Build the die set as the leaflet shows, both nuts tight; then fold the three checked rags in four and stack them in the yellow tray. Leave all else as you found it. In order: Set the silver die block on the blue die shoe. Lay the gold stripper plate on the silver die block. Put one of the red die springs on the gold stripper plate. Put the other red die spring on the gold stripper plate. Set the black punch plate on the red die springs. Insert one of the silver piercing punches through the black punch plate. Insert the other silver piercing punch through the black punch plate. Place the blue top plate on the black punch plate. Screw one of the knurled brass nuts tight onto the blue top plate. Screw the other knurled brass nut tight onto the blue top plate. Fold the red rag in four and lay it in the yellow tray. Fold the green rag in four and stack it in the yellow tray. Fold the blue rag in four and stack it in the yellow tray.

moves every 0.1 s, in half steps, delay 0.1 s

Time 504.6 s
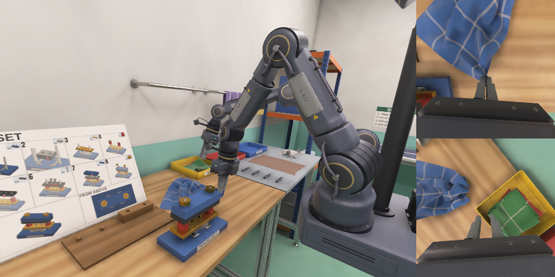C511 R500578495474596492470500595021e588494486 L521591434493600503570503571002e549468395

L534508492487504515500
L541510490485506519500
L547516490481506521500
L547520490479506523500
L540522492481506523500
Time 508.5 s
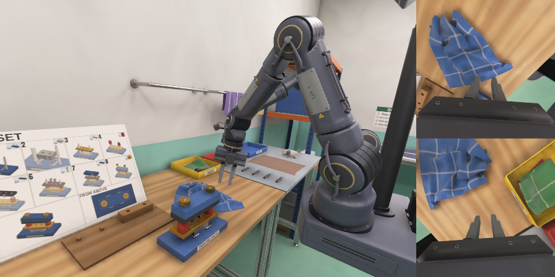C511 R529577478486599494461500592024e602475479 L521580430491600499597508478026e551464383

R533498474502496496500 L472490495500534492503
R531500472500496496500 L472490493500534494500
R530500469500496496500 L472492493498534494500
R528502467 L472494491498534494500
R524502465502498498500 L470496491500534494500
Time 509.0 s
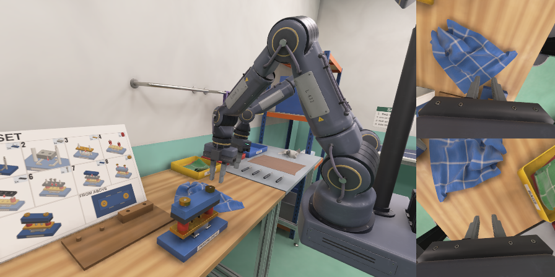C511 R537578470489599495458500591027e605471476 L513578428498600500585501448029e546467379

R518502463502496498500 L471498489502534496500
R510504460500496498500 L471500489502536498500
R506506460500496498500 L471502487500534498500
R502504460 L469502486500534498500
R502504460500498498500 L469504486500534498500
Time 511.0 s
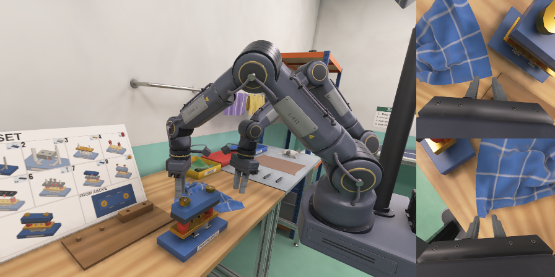C511 R536588433494600497451500587027e595476454 L484588415507600499483500401029e526484370

hold
hold
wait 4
L504498502
hold
hold
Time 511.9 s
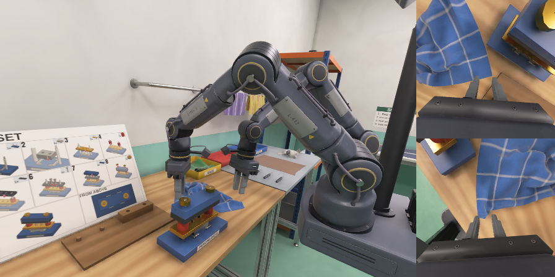C511 R537588433493600496451500587027e595476454 L484588415507600499482500402029e526485370

hold
R504504498500494498500 L504504500500500502500
R504510498502486498500 L502512500
R506514498502480498500 L502520500500500502500
R506518496502476498500 L502524500500500502500
R508526496502472496500 L502528500500500504500
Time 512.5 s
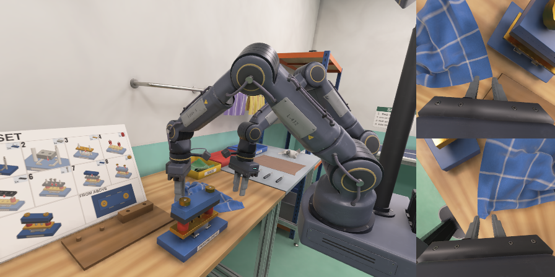C511 R537591433496600497442500581027e593478455 L484592415506600499482500402029e525486371

R506532496502472496500 L502532500
R504534498502482498500 L504528502
R504530498502492498500 L502522500502500502500
R504522500 L502516498
R504516500 L502512500500500502500
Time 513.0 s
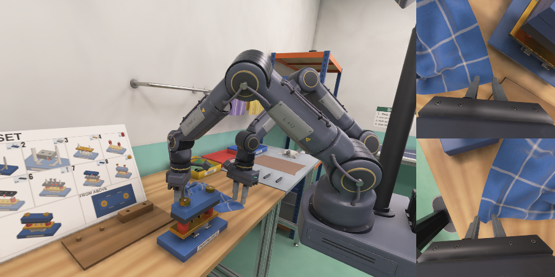C511 R538600432499600499429500570027e588484454 L484600415504600500482500402029e523489372

R502506500500500500500
hold
hold
R502500500 L502498500
R502504500 L502504500
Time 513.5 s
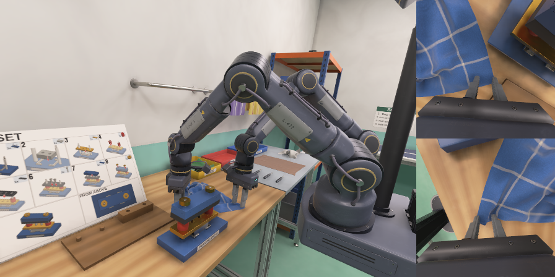C511 R538601432499600499429500570027e587484454 L484601415503600499482500402029e522490372

R502508500 L502508500
R504508500 L502508500
L504504500
L504504500
R502502500500500500497 L502504500500500500496
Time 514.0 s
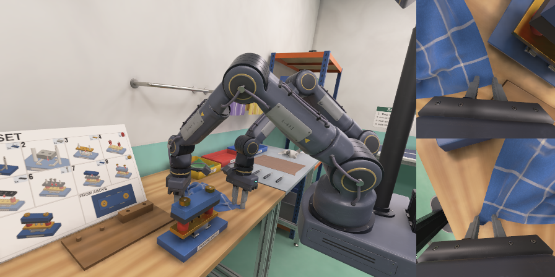C511 R538602432499600499429500570027e587485454 L484602415503600499482500402028e522491373

R502504500
L504504500500500500496
hold
hold
R504504500
L504502498
hold
hold
L504504498
R504502500
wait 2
R502504500
L504502498
R504504500
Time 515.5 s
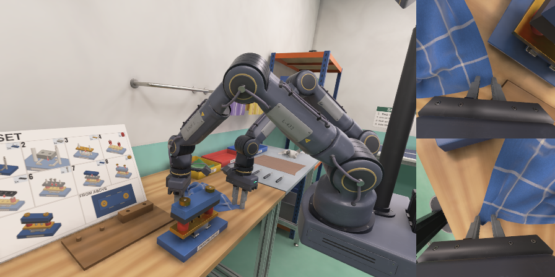C511 R538602432499600499429500570024e587485454 L484602415503600500482500402025e522491372

L504504498
hold
hold
hold
hold
R504502500
hold
R504504500
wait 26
R504504500500500500495 L504504498498500500494
hold
hold
hold
hold
hold
R504504500500500498495 L504502498500500498495
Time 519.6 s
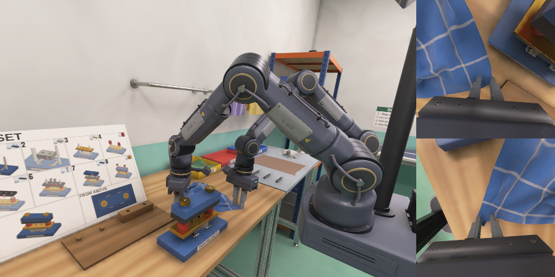C511 R538602432498600499429499570020e587485453 L484602415502600500482500402019e522490373

hold
R504506500500500500495 L502504500498500500496
R504504500
R504504500498498498497 L504504498500500500497
hold
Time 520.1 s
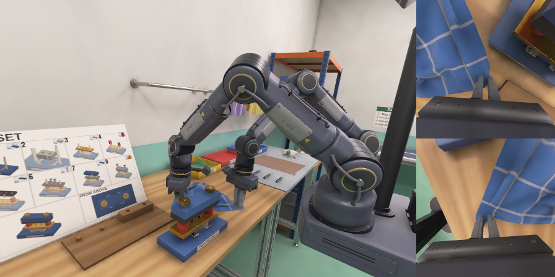C511 R538602432498600499429499570004e587485454 L484602415503600499482500402006e522491373

R504504500500500500495 L502504500500500500495
hold
L502502500
hold
L502504500
hold
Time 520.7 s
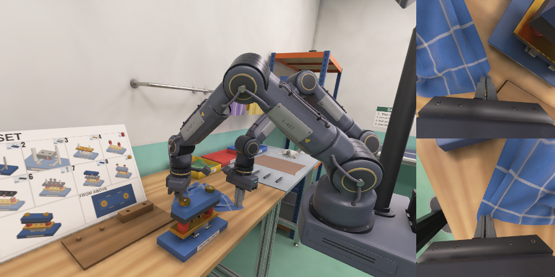C511 R538602432498600499429499570002e587485453 L484602415503600500482500402002e522491372

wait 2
R504496500 L502494500
R506488502498500498500 L502486500498500498500
R506474504496502500500 L502474502498500496500
R506464506496504502500 L502464506498498496500
R506460508496510504500 L504458508498492494500
R505460512496514506500 L503458510498486492500
